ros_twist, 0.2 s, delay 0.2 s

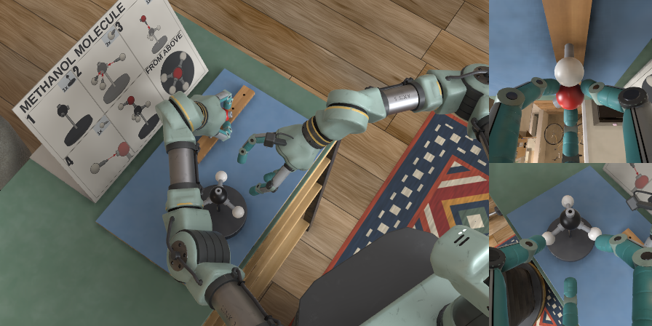R 477 20 162, 19 68 -71, 74 -57 -35, 65, tips 0 -40 147, 35 20 147, -35 20 147. L 677 -24 59, 20 -54 -82, 68 68 -29, 30, tips 0 22 147, 20 -12 147, -21 -12 146. Base. Camera 35 392 1444, 34 -26 -91, -56 -83 3

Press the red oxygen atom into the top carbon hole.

right_twist: {linear: {x: 0.000, y: 0.000, z: 0.000}, angular: {x: 0.00, y: 0.00, z: 0.00}}
right_gripper: {position: 0.065}
right_thumb: {thumb_x: 0.000, thumb_y: 0.000, thumb_z: 0.000}
right_index: {index_x: 0.000, index_y: 0.000, index_z: 0.000}
right_middle: {middle_x: 0.000, middle_y: 0.000, middle_z: 0.000}
left_twist: {linear: {x: 0.000, y: -0.004, z: 0.059}, angular: {x: 0.00, y: 0.00, z: 0.00}}
left_gripper: {position: 0.013}
left_thumb: {thumb_x: 0.000, thumb_y: -0.018, thumb_z: -0.008}
left_index: {index_x: -0.024, index_y: 0.015, index_z: -0.010}
left_middle: {middle_x: 0.023, middle_y: 0.019, middle_z: -0.012}
cmd_vel: {linear: {x: 0.000, y: 0.000}, angular: {z: 0.00}}
